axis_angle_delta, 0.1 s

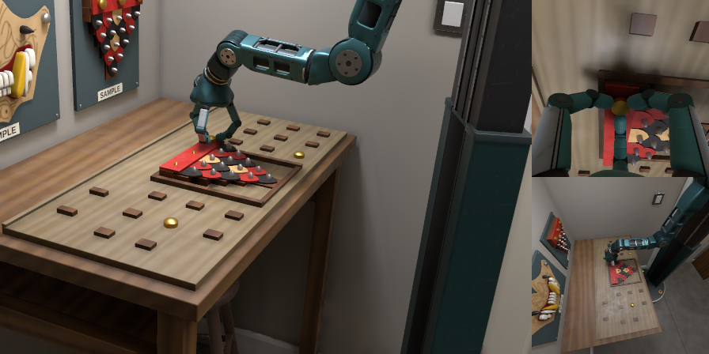R 442 -186 51, 0 0 -100, -69 73 0, 24, tips 0 -20 137, 17 10 137, -18 10 137. Base. Camera 336 1295 601, -2 -92 -39, -100 -1 7

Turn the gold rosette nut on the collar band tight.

position: -0.1 0.0 -0.1; rotation: 0.01 0.00 -1.00 6.3; gripper: 0.9; thumb: 0.0 0.1 -0.2; index: -0.4 -0.2 -0.3; middle: 0.5 -0.3 -0.3
base: 0.0 0.0 0.0
